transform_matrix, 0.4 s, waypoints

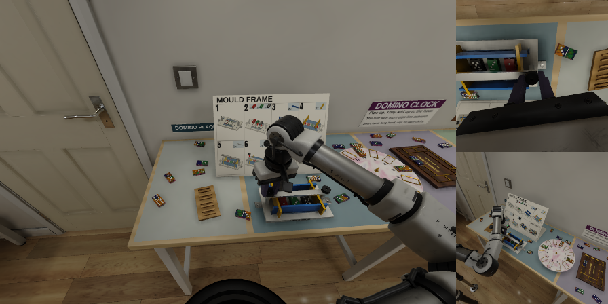R 606 -85 923, 1 1 -100, -36 93 0, 26. Base. Head 6 41. Camera 254 9 1386, 75 8 -66, 10 -99 0
matrix: -0.932 -0.362 0.009 0.606 -0.361 0.932 0.008 -0.085 -0.012 0.004 -1.000 0.923; gripper: 0.026
base: 0.000 0.000 0.000
head: 0.101 0.722

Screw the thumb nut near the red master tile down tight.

matrix: -0.895 0.445 0.014 0.606 0.446 0.895 0.007 -0.085 -0.009 0.013 -1.000 0.923; gripper: 0.018
